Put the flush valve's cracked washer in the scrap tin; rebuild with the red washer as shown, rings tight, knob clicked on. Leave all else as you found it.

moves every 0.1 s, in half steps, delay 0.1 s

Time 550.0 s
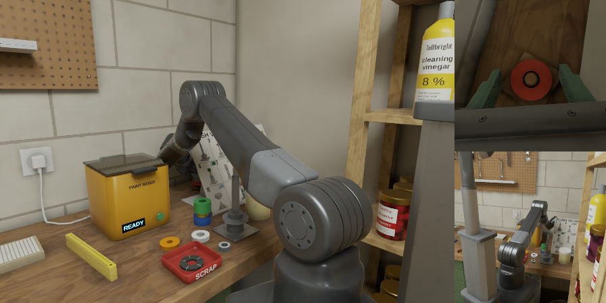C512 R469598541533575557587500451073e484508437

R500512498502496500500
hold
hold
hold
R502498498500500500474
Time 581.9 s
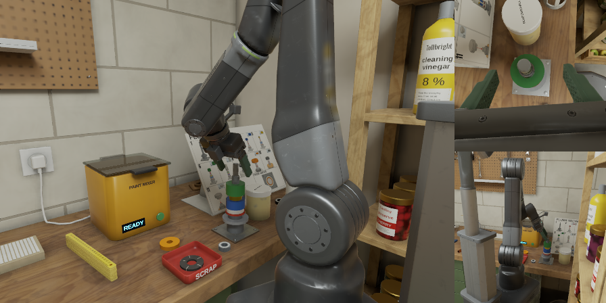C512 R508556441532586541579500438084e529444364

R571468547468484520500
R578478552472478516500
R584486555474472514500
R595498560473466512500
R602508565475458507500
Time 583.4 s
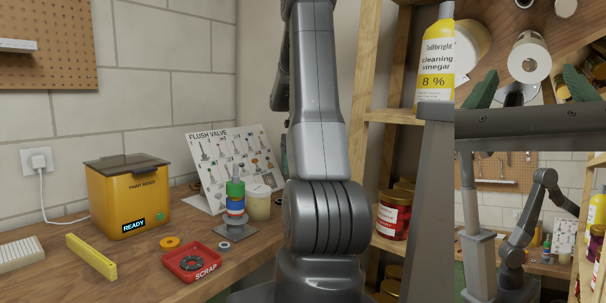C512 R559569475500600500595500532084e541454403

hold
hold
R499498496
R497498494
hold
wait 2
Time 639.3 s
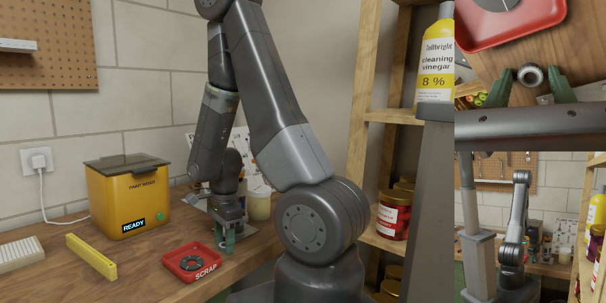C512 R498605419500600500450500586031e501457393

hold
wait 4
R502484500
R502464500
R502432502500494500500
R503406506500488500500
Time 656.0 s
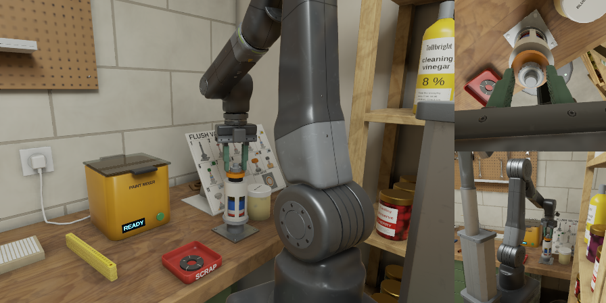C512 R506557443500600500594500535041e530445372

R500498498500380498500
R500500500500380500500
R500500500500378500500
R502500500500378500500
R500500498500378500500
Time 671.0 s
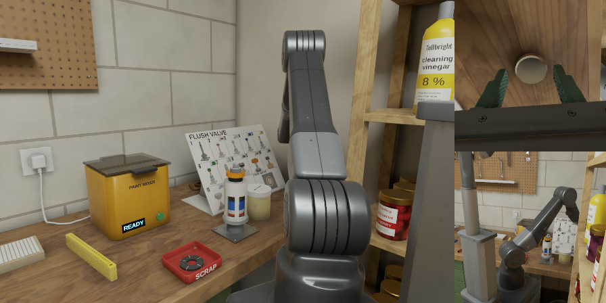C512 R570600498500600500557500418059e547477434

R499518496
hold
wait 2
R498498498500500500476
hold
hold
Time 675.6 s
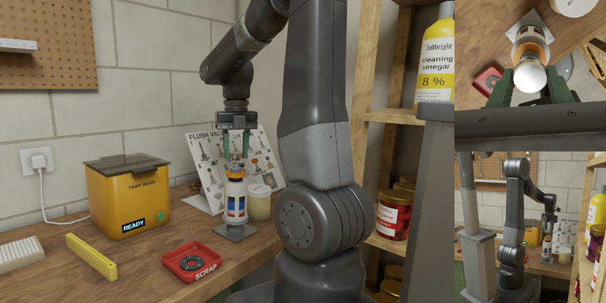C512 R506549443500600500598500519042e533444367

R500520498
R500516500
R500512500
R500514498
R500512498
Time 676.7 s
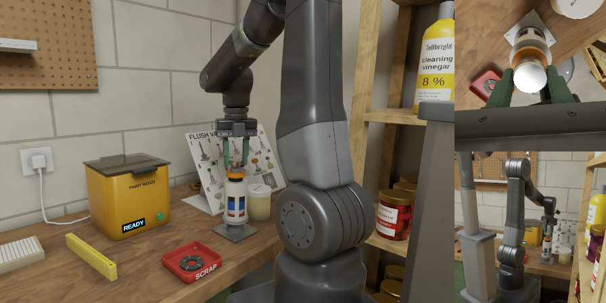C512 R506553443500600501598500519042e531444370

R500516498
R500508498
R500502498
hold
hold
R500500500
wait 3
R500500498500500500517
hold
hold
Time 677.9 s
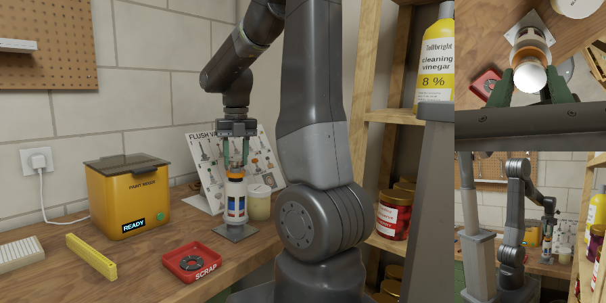C512 R506553443500600500598500519042e531444369

hold
hold
hold
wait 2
R500476500
R500450498
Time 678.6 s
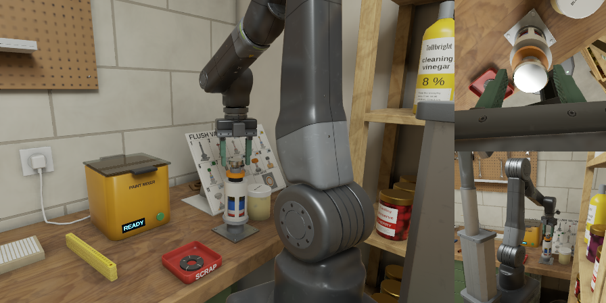C512 R506552443500600500598500519059e532444368

R502424498
R502412498
R502420498
R500442498
R500468500
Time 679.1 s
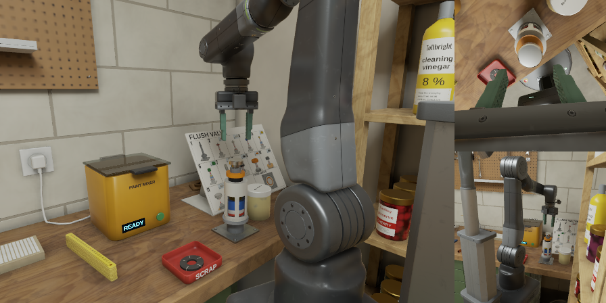C512 R506532442500600500598500519059e537443360

hold
R500500500
hold
hold
hold
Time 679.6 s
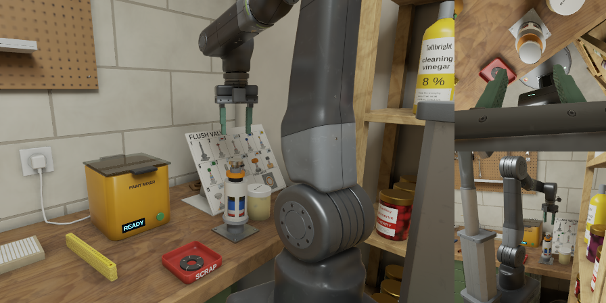C512 R506531443500600500598500519059e537443360

hold
hold
hold
hold
hold
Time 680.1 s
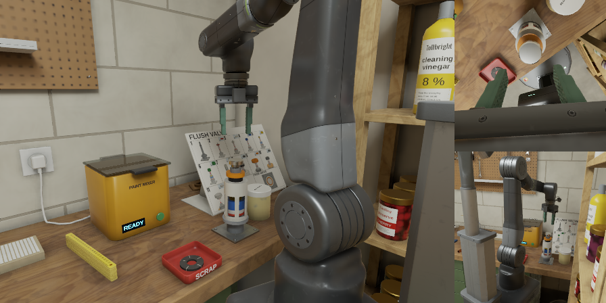C512 R506531443500600500598500519059e537443360

done
